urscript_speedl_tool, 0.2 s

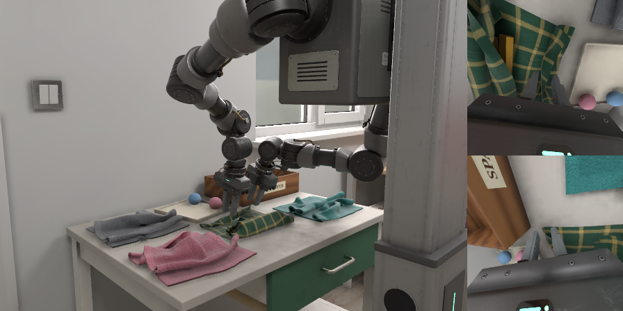R 71 370 1355, -26 93 28, 64 38 -67, 24. L -14 366 1212, -12 99 12, -68 -17 72, 27. Base. Camera 410, 0 15 99, 100 0 0

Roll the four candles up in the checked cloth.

speedl(in_tool([0.002, 0.002, 0.028, 0.00, 0.00, 0.00]), a=5) # right
rq_move(200) # right
speedl(in_tool([-0.016, -0.001, 0.037, 0.00, 0.00, 0.00]), a=5) # left
rq_move(193) # left
set_base([0.000, 0.000, 0.00])
